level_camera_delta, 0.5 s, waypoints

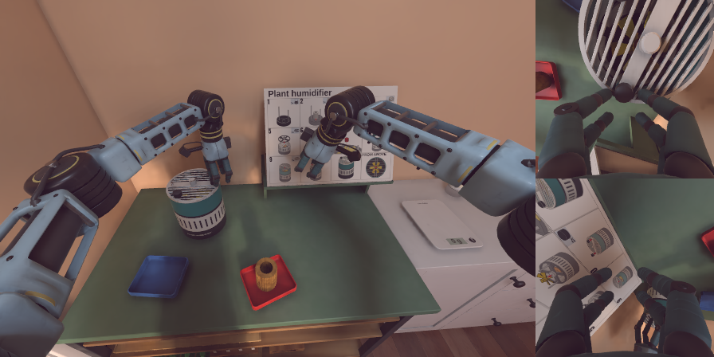R 108 339 483, -20 88 44, -39 34 -86, 32, tips 19 -24 131, 19 24 131, -19 24 131, -19 -24 131. L -151 407 516, 0 100 0, -48 0 88, 33, tips 19 25 131, 19 -25 131, -19 -24 131, -19 23 131. Base. Head 16 39. Camera 1424, 0 63 78, 100 0 0

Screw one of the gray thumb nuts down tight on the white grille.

R500500500i500500500m500499500r500500500 L499500500500499500489t500495500i500506500m500505500r500495500 B500500500
